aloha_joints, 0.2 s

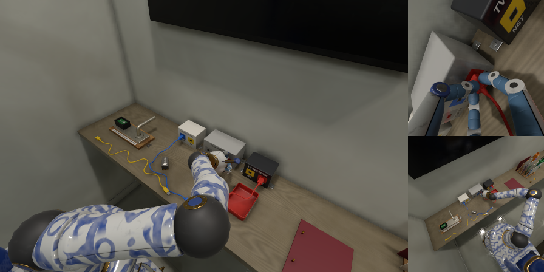R joints 61 69 65 115 38 -39 91, 654 -84 56, 76 -1 -65, -65 -1 -76, 8, tips 0 -3 141, 16 4 146, -15 4 146. Torso joints 494. Base. Camera 127 -352 705, 61 46 -65, 62 -79 2
[1.059, 1.208, 1.128, 2.013, 0.655, -0.688, 1.585, 0.05, 0.000, -0.003, 0.141, 0.016, 0.004, 0.146, -0.015, 0.004, 0.146, 0.494, 0.000, 0.000, 0.000]

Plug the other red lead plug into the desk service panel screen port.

[1.056, 1.208, 1.128, 2.014, 0.657, -0.689, 1.585, 0.07, 0.000, -0.005, 0.141, 0.016, 0.005, 0.146, -0.016, 0.005, 0.145, 0.494, 0.000, 0.000, 0.000]
